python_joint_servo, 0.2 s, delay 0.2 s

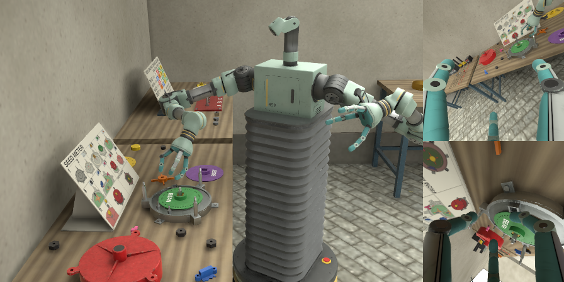R joints 63 53 -76 121 58 -94 -1, 565 -268 99, 69 -8 -72, -9 98 -19, 66, tips 0 -41 147, 35 21 147, -35 20 147. L joints -28 61 61 135 -87 68 -132, 363 340 333, 71 -64 -29, -69 -72 -11, 142, tips 0 82 147, 71 -41 147, -71 -41 147. Torso joints 372. Base. Camera 1769 741 844, -77 -52 -37, -55 84 -3
right.servo_j([1.105, 0.932, -1.328, 2.115, 1.020, -1.640, -0.024])
right.gripper.move(0.066)
right.move_thumb(0.000, -0.041, 0.147)
right.move_index(0.035, 0.021, 0.147)
right.move_middle(-0.035, 0.020, 0.147)
left.servo_j([-0.487, 1.058, 1.061, 2.350, -1.523, 1.186, -2.310])
left.gripper.move(0.142)
left.move_thumb(0.000, 0.082, 0.147)
left.move_index(0.071, -0.041, 0.147)
left.move_middle(-0.071, -0.041, 0.147)
torso.move(0.372)
base.move(0.000, 0.000, 0.000)

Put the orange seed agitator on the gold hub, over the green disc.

right.servo_j([1.220, 1.039, -1.446, 2.103, 1.208, -1.594, -0.681])
right.move_middle(-0.035, 0.021, 0.147)
left.servo_j([-0.487, 1.059, 1.059, 2.350, -1.524, 1.185, -2.309])
